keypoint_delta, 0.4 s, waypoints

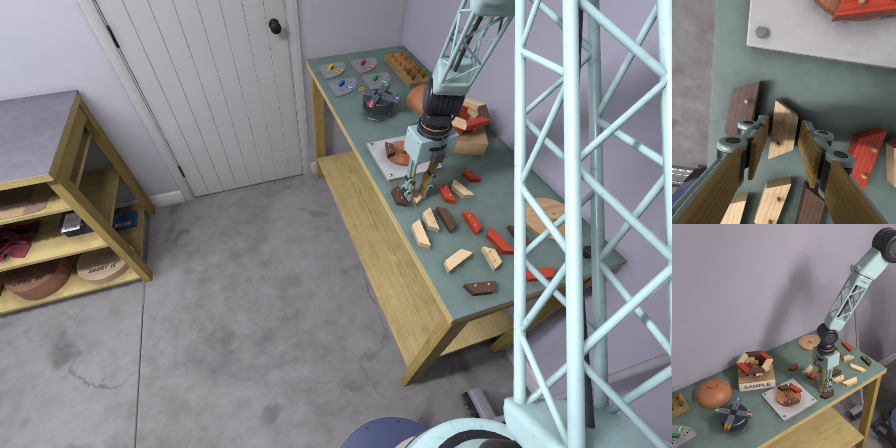R 267 764 741, 0 100 0, 95 0 31, 40. Base. Camera 795, 0 78 62, 100 0 0

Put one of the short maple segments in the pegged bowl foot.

R500501500519500506481500494 B500500500
